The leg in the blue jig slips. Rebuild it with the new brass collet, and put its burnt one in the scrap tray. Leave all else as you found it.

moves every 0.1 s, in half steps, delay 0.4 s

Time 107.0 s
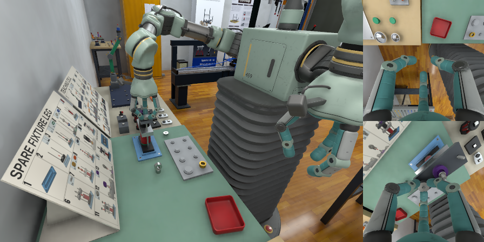C530 R471578393497600507560496580018t500484645i515508646m485510645e482501457 L559549308500600501421500561036t500526646i522487647m478487647e623504282

R504496504503370492500t500511495i484491490m516489490
R503496503503370492500
R501496504504370490500
R501496504504370490500
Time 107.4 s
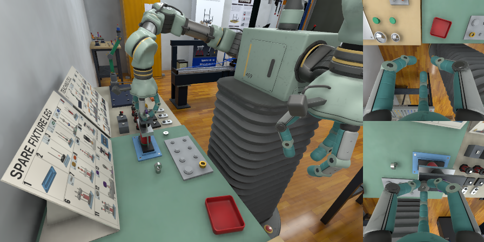C530 R471578393497600507483492598018t500484645i514509646m484510646e483499456 L559549308500600501421500561036t500526646i522487647m478487647e623504282

R501496504504370490500
R501496504503370492500
R501496504503370492500
R501496504503376492500i485493491
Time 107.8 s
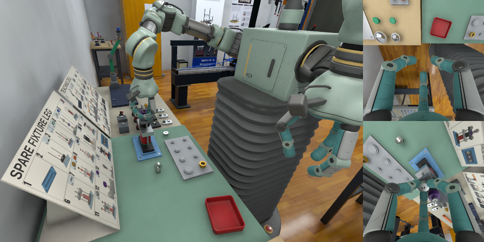C530 R471578393497600507417494555018t500484646i514508646m484509646e483498455 L559549308500600501421500561036t500526646i522487647m478487647e623504282

R501496504503414494500
hold
hold
R501496504500498500500
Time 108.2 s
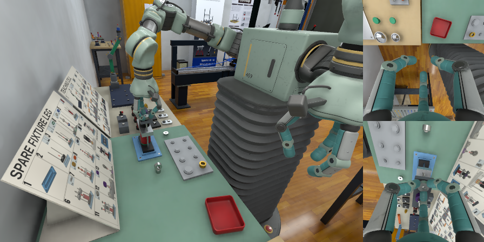C530 R471578393497600507402499478018t500484646i514508646m484509646e484497455 L559549308500600501421500561036t500526646i522487647m478487647e623504282

hold
hold
R501494504500516503500t500509496i489494494m513492493
R501492504499536504500t500503499i496498498m505497498
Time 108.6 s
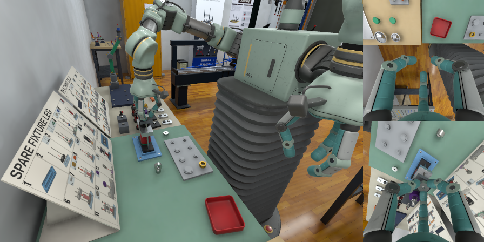C530 R471578393497600507408500461018t500484646i514508645m484509646e484496455 L559549308500600501421500561036t500526646i522487647m478487647e623504282

R501486504498574507500t500499500i500501500m499500500
R501482504497608508500t500498500i501502500m498500500
R500478503496630510500t500498500m497500500
R501482504496636510500m499500500
